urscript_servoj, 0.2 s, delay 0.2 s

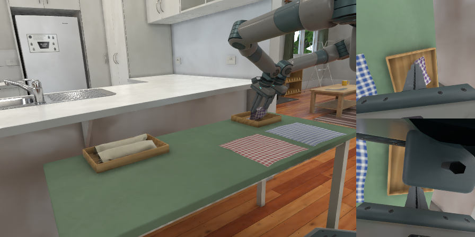R joints 69 39 -94 102 45 -69 -17, 676 -200 84, 42 0 -91, 91 0 42, 2. L joints 85 -1 -119 81 61 -62 8, 675 -88 84, 42 1 -91, 91 0 42, 2. Torso joints 738. Base. Camera -260 1013 413, 82 -51 -25, -54 -84 -5
servoj([1.2047, 0.6778, -1.6332, 1.7799, 0.7884, -1.1984, -0.2943]) # right
rq_move(251) # right
servoj([1.4902, -0.0242, -2.0722, 1.4112, 1.0600, -1.0753, 0.1342]) # left
rq_move(251) # left
set_torso([0.738])
set_base([0.000, 0.000, 0.0000])

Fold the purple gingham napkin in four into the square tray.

servoj([1.2862, 0.6476, -1.5981, 1.6897, 0.9439, -1.2255, -0.4095]) # right
rq_move(255) # right
servoj([1.5480, -0.0253, -2.0286, 1.3169, 1.2169, -1.0683, -0.0366]) # left
rq_move(255) # left
set_torso([0.737])
